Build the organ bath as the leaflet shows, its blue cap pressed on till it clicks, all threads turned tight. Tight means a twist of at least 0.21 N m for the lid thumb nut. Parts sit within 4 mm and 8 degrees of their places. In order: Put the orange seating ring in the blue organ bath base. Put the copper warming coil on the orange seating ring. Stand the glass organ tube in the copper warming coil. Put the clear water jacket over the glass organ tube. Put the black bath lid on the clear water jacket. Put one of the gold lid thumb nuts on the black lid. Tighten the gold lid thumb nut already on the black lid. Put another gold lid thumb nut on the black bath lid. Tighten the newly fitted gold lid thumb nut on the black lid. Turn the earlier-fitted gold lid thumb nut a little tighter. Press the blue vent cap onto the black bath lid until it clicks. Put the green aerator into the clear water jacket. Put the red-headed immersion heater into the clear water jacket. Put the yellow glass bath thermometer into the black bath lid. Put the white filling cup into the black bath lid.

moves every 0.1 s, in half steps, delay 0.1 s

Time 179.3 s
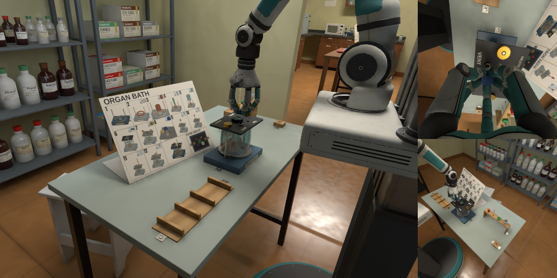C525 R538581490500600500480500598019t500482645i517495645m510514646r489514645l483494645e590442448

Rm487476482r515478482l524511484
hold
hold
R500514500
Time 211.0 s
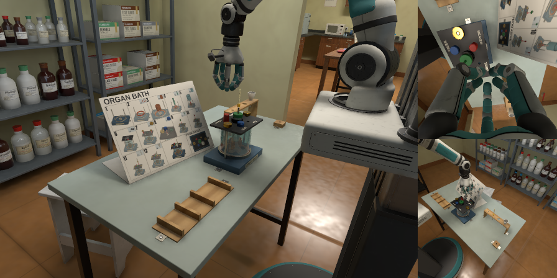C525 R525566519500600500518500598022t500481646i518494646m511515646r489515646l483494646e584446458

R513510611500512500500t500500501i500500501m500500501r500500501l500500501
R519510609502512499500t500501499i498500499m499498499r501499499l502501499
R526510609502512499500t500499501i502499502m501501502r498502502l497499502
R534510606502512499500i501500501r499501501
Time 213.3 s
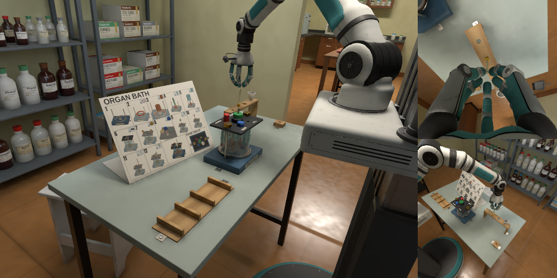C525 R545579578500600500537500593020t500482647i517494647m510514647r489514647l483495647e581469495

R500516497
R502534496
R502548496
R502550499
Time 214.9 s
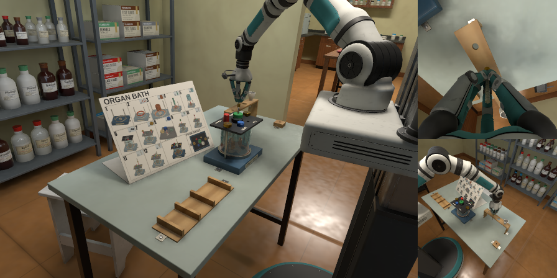C525 R545598578500600500537500593003t500490648i508497651m505507650r494507650l491497650e579477501

Rm491488489
Rt500507496i490503491m493490492r507491492l510504492
R503494498l509504494
R502476499m493491494r506491494
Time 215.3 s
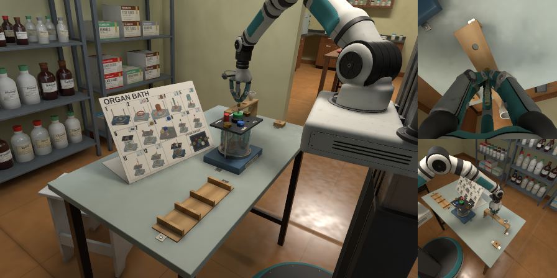C525 R545598578500600500537500593002t500491647i509498648m505507648r494508647l491497647e579477501

R500454497i490503494
R500424497
R502404496
R501390494
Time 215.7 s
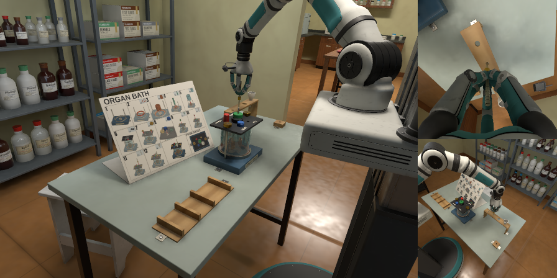C525 R545584578500600501537499593002t500491647i509498647m504508648r494508648l491497647e581471496

R498390487
R494394467i489503493m492489492r507489492l511504493
R492406444t500507496i488503492m491488491r508488491l512505492
R486426419i489503493m492489492r507489492l511505493
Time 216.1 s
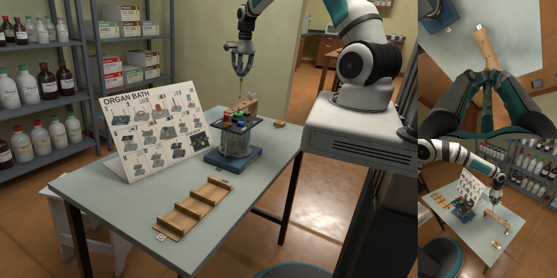C525 R544562572500600501537499593002t500491647i508498647m504508648r494507647l491497647e584460486

R484448401499502498500i488503493m491489492r508489492l512505493
R482470392t500508495i487504492m490488491r509488491l513506492
R482486388498504501500
R482496385
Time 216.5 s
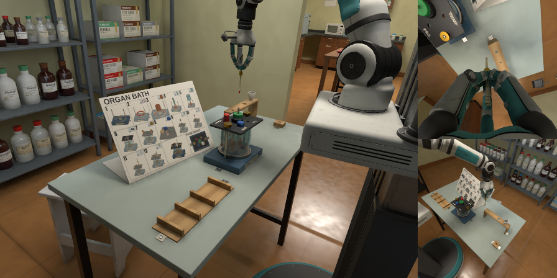C525 R540554550500600501539499592002t500491646i508498647m504508648r494507647l491497647e587449469

R483502387
R482508388499502498500
R482514388
R482520392498502501500
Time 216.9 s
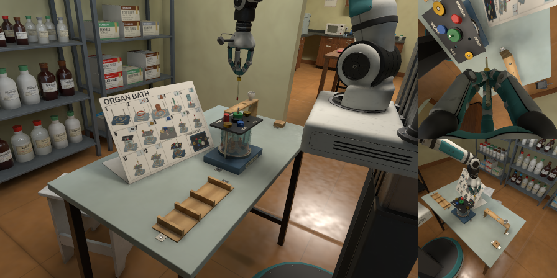C525 R536556526501600501540499592002t500491646i508498647m504508648r494507647l491497647e590444456

R485526403
R491534435
R498536470t500507497i489503494m491490493r508489492l511505493
R501524492t500506497i491502494m492491493r507490492l510505493
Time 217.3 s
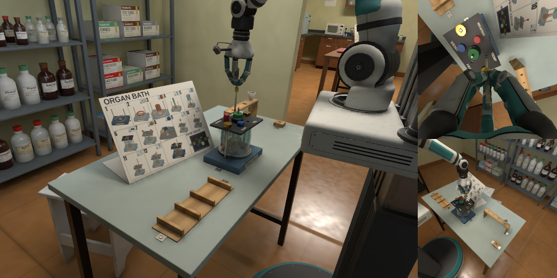C525 R533563511500600501541499591002t500491646i508498647m504508648r494507647l491497647e591442451

R502508499t500505498i491502495m492491494r507490493
hold
hold
hold
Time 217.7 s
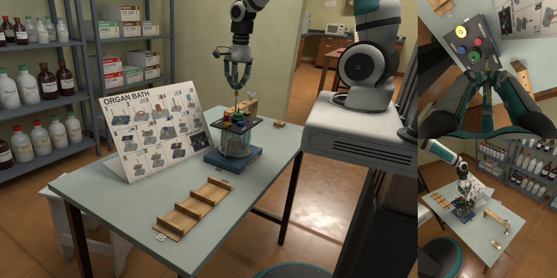C525 R533564511500600500541500591002t500491647i509498647m504508649r494507647l491497647e591442451

hold
R502500503
hold
hold
hold
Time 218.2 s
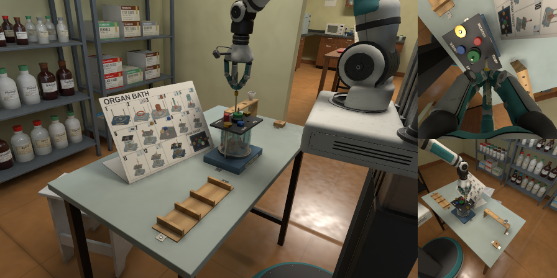C525 R533565511500600500541500591002t500491647i509498647m504508649r494507647l491497647e591443452

R503500500
R500502503
R496506505
R495508503
R498508501
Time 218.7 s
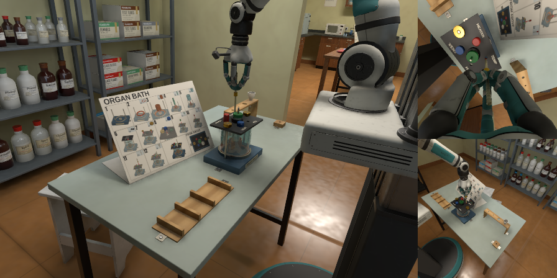C525 R532566512500600500541500591002t500491647i509498647m504508649r494507647l491497647e589443453

R502506499
R504508499
R503508500t499506497i492503495r508489492
R503508500
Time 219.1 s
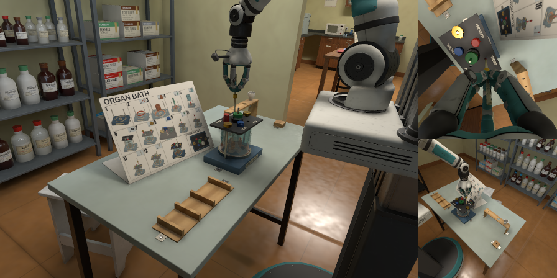C525 R532568512500600500541500591002t500491647i509498647m504508649r494507647l491497647e588443454

R502508499
R502508499
R502506499
hold
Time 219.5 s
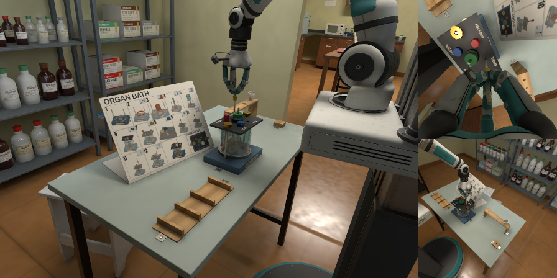C525 R532570512500600500541500591002t500491647i509498647m504508649r494507647l491497647e588444455

hold
hold
R504518499
R504538499
R504554499
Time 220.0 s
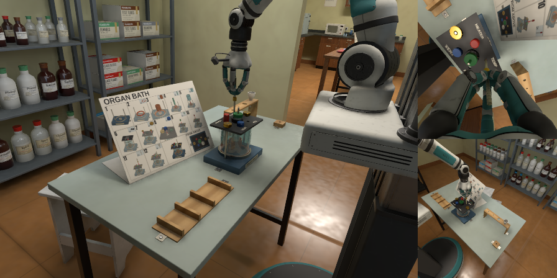C525 R533573512500600500541500591002t500491647i509498647m504508649r494507647l491497647e586445456

R504556499
R506550498
R506540498i491502495m491491492r509488491l511505493
R503528498
